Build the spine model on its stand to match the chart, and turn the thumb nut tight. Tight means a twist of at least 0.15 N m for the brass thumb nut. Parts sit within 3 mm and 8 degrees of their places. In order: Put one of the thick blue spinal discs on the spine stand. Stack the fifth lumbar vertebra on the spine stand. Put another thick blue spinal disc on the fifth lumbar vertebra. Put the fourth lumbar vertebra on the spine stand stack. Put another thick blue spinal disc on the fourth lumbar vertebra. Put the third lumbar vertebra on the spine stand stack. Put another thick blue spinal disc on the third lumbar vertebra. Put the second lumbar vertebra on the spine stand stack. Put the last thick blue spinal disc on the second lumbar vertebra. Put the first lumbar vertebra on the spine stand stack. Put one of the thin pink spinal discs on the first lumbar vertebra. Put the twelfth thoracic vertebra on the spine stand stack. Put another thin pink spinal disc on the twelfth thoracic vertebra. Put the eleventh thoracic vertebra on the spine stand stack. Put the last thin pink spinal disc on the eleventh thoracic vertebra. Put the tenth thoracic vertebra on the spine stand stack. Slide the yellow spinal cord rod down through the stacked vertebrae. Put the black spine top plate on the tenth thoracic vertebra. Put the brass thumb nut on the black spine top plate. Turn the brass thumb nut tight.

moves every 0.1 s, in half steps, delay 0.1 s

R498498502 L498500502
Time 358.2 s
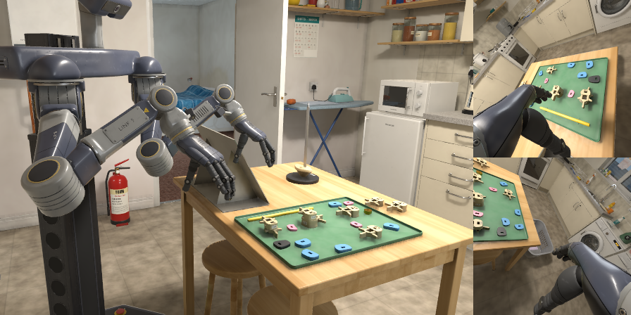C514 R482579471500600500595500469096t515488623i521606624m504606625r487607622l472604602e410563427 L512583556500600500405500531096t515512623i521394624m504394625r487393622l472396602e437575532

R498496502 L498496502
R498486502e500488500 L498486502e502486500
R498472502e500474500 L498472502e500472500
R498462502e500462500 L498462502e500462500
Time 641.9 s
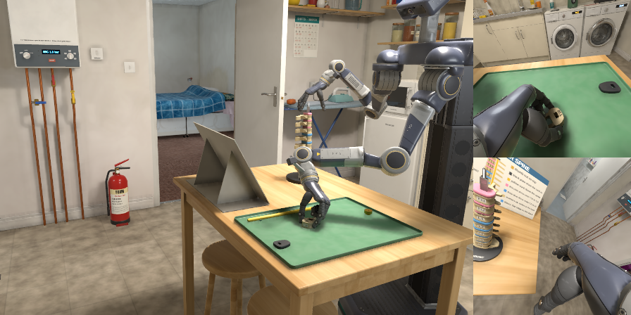C514 R591561732500600500400500494096t515488623i521606624m504606625r487607622l472604602e675560746 L558630543466588467429500571020t515478624i515430625m507457572r490460564l479460558e631584563

L502476500m500500497r500500497l500500498
L503452504500504500500m500500497l500500498
L503430516500514500500m500500497r500500497l500500498
L504416532500528500500
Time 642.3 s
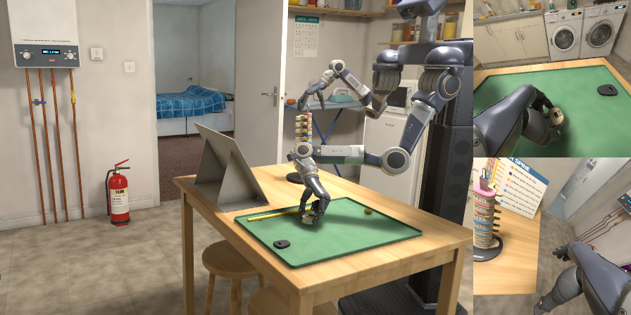C514 R591561732500600500400500494096t515488623i521606624m504606625r487607622l472604602e675560746 L558625544466588467430500572019t515478624i515430625m507457569r491460561l479460555e631584562

L503414550500542500500m500500497r499500497l500499498e516506485
L503420560500550500500
L504430564500554500500m500500497r500499498l500499498
L504440564500556500500
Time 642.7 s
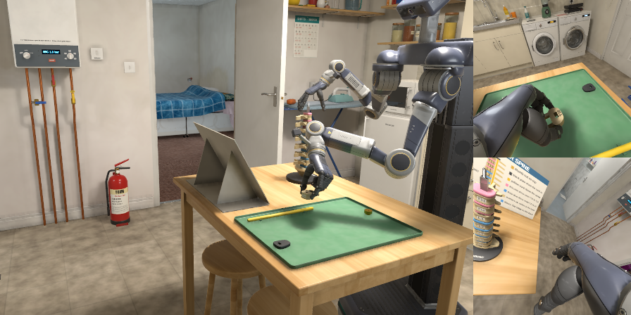C514 R591561732500600500400500494096t515488623i521606624m504606625r487607622l472604602e675560746 L558607555458588479454500589020t515478624i515430625m507457565r490460558l479459553e635585560

L503446562500556500500
L503448560500556500500m500499499r499499499l500499499e508500488
L503454558500556500500e506498487
L500456557500556500500e504498487
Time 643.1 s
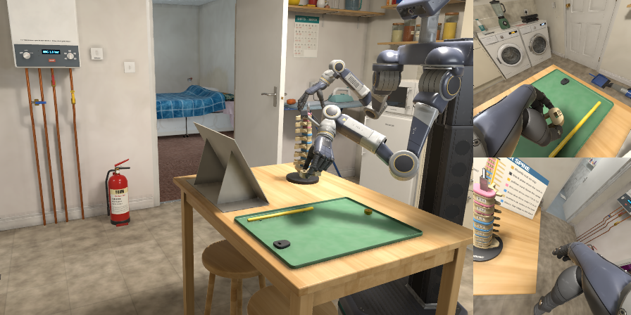C514 R591561732500600500400500494096t515488623i521606624m504606625r487607622l472604602e674560746 L559594570453588498496500600020t515478624i515430625m507456563r490459557l478459552e638586558

L502458557500554500500m500499500r500498499e500496488
L501462553500550502500e498494488
L501476530502532502500
L502492510
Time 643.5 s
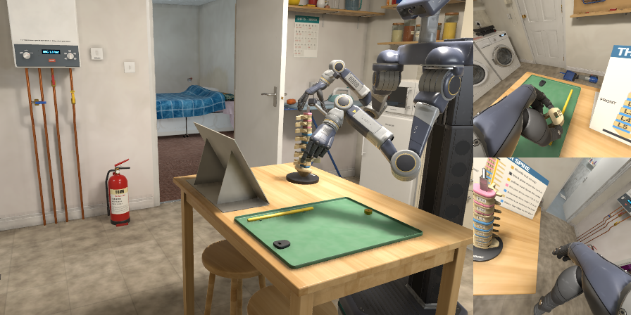C514 R591561732500600500400500494096t515488623i521606624m504606625r487607622l472604602e674560746 L559585583456588517537500593020t515478624i515430625m507455563r490457556l478458551e638585555

hold
L502500498500500500500
hold
L502496502500504500500
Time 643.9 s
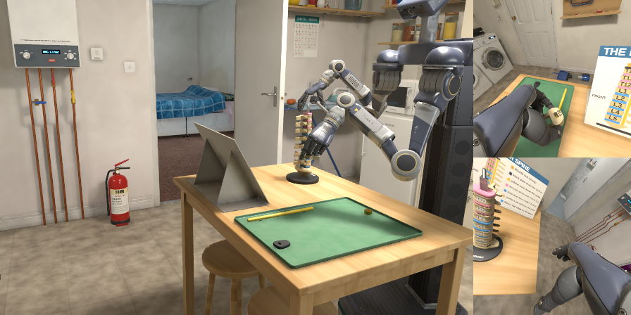C514 R591561732500600500400500494096t515488623i521606624m504606625r487607622l472604602e674560746 L559584585457588520542500591020t515478624i515430625m507455563r490457556l478458551e638585555

L502484522500524500500
L500470545500544500500
L500464555500554500500
L500462557500556500500e480482481
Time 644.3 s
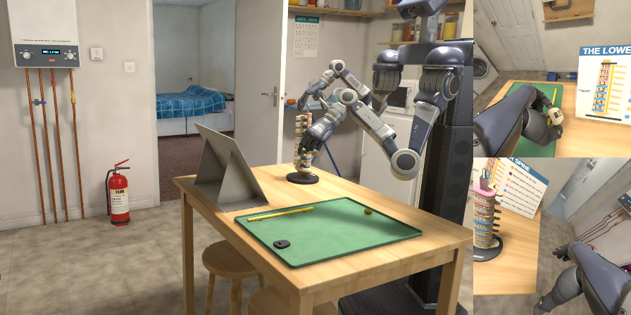C514 R591561732500600500400500494096t515488623i521606624m504606625r487607622l472604602e675560746 L559580592463588529561500579020t515478624i515430625m507455563r490457556l478458551e637584554

L502464555500556500500e476480480
L502464555500556500500e473478485
L500464557500556502500e471476487
L499466559502556502500e467472488
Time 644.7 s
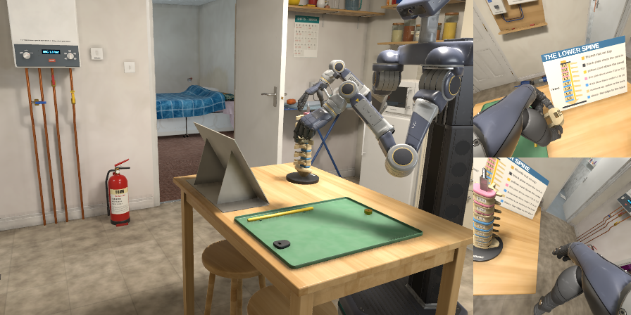C514 R591561732500600500400500494096t515488623i521606624m504606625r487607622l472604602e674560746 L559572605479589541589500546020t515478624i515430625m507455563r490457556l478458551e631580551

L501466559502556500500
L501464559500556500500
L501466563500556500500
L501466563502554500500
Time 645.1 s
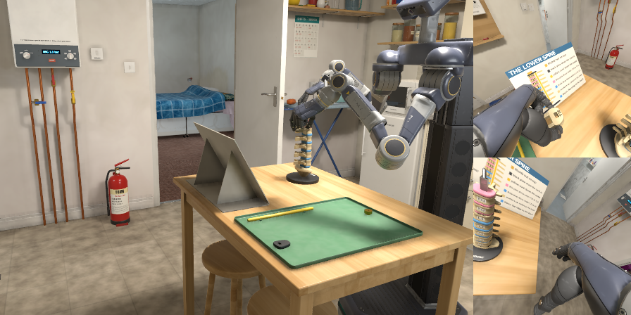C514 R591561732500600500400500494096t515488623i521606624m504606625r487607622l472604602e674560746 L559565619498589546600500504020t515478624i515430625m507455563r490457556l478458551e623573549

L504466564502554500500
L504466566502556500500
L504466568502556500500
L503464571502556502500e450448536
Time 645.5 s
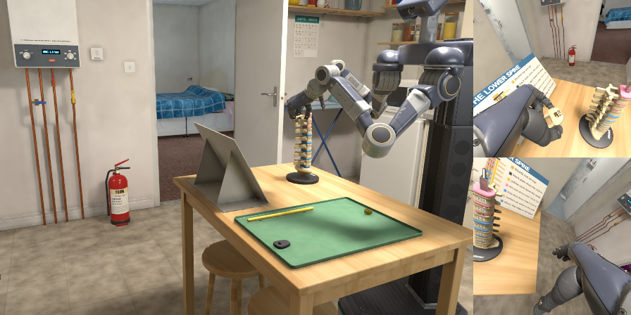C514 R591561732500600500400500494096t515488623i521606624m504606625r487607622l472604602e674560746 L560557634518588543593499462020t515478624i515430625m507455563r490457556l478458551e612564553

L505464574500556502500
L508464576500554500500
L511462581500554500500
L512462587500554502500
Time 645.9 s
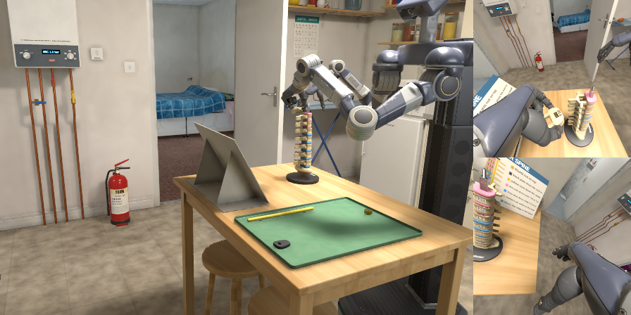C514 R591561732500600500400500494096t515488623i521606624m504606625r487607622l472604602e675560746 L562550651535588531568499427020t515478624i515430625m507455563r490457556l478458551e601552563

L518464586502550502500
L521468580502544500500
L523478559500532500500
L523490535500520502500
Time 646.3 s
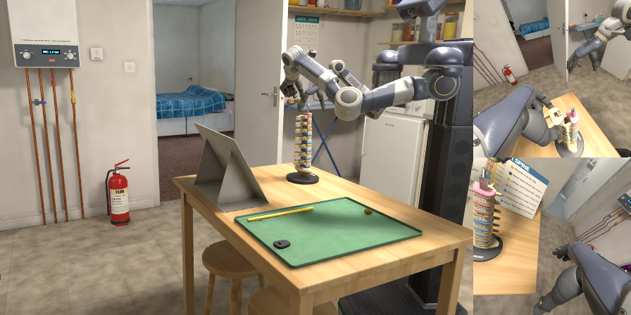C514 R591561733500600500400500495096t515488623i521606624m504606625r487607622l472604602e675560746 L565542670544588517537500407020t515478624i515430625m507455563r490457556l478458551e595538583

L514496512
L506498501502502500500
hold
hold
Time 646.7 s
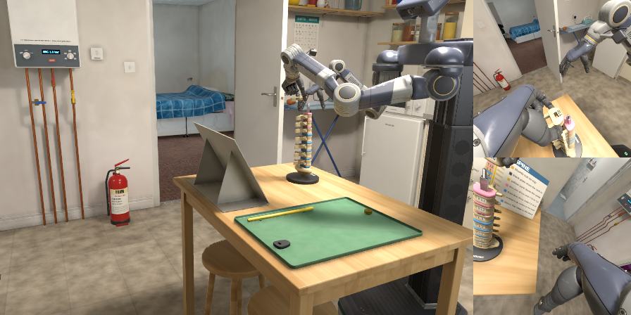C514 R591561732500600500400500494096t515488623i521606624m504606625r487607622l472604602e674560746 L568541673544588515531500405020t515478624i515430625m507455563r490457556l478458551e595535589

L515500503
L530502509
L532502508e503510491
L527500505
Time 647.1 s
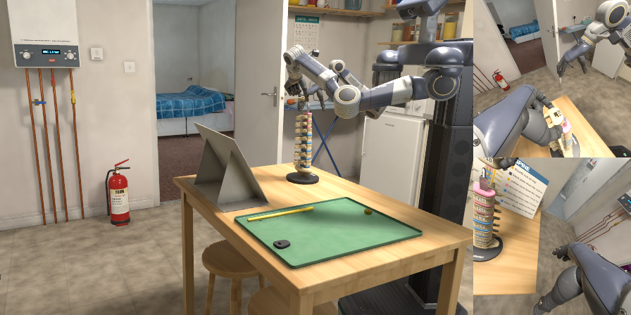C514 R591561732500600500400500494096t515488623i521606624m504606625r487607622l472604602e675560746 L572542674544588515531500405020t515478624i515430625m507455563r490457556l478458551e595537589

L519500503502500500500
L511502502
L504506499
L504510499
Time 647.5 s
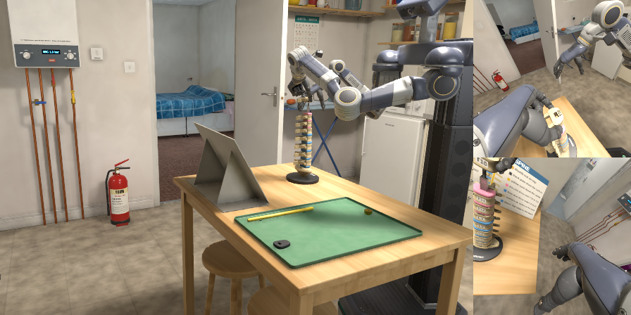C514 R591561732500600500400500494096t515488623i521606624m504606625r487607622l472604602e675560746 L575543676545588516531501405020t515478624i515430625m507455563r490457556l478458551e595538587

L504514497
L502518498
L502524498
L504526497
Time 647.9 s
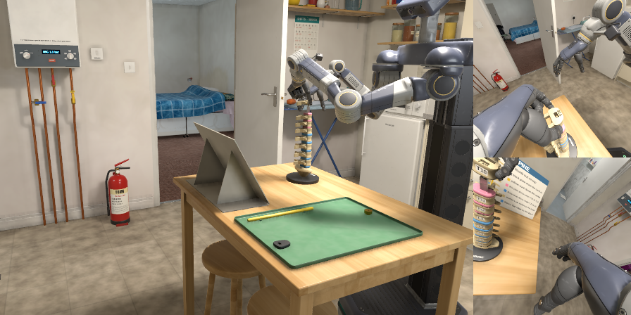C514 R591561732500600500400500494096t515488623i521606624m504606625r487607622l472604602e675560746 L575546676545588516531501405020t515478624i515430625m507455563r490457556l478458551e596541587

L502528498
L502532498
L504526497
L504518497
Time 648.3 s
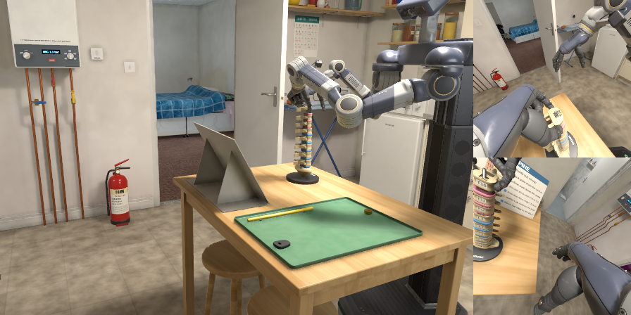C514 R591561732500600500400500494096t515488623i521606624m504606625r487607622l472604602e675560746 L575553675545588516531501405020t515478624i515430625m507455563r490457556l478458551e597545586

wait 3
L502502500t500491498i501509498
L502504500t499500500i500501500
L502502498t500501500i500498500
L504498497t500502500i500497500
L504488497t500503500i500496500
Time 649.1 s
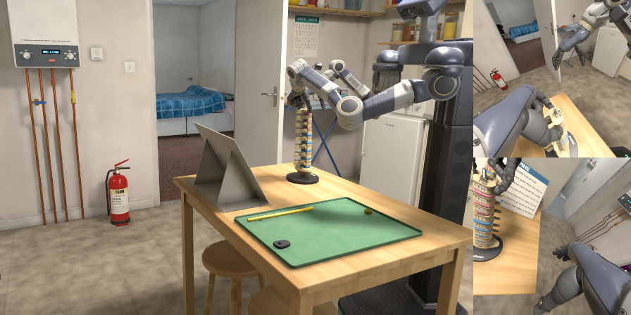C514 R591561732500600500400500494096t515488623i521606624m504606625r487607622l472604602e674560746 L575555676545588516531501405023t515480624i515429625m507455563r490457556l478458551e598546586

L502476498t500506500i500493500m500501503r500501502l500501501
L502466500t500505500m500501507r500504503l500500503
L504462499t500503500m500502507r500501505l500501503
L504474497m500501507r500501504l501502506
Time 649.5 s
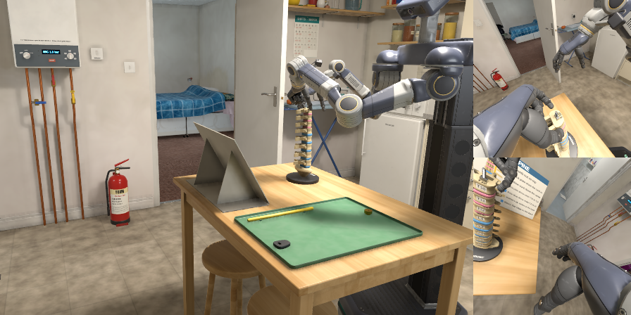C514 R591561732500600500400500494096t515488623i521606624m504606625r487607622l472604602e675560746 L574550676545588516531501405030t515484624i515423625m507456566r490458557l478459552e597544587

Lm500500505r500498505
Lr500501505l500500503
Lr500501504l500500502
hold
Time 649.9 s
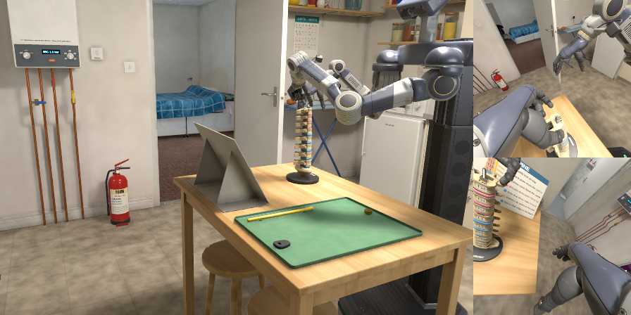C514 R591561732500600500400500494096t515488623i521606624m504606625r487607622l472604602e675560746 L575547676544588515531501405032t515485624i515421625m507457573r490459563l478460558e596542587

Lr500500501
hold
Ll501500501
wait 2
L504498497i500499500
Lt500506501i500492501
Lt500516501i500482500
Lt500523500i500477499
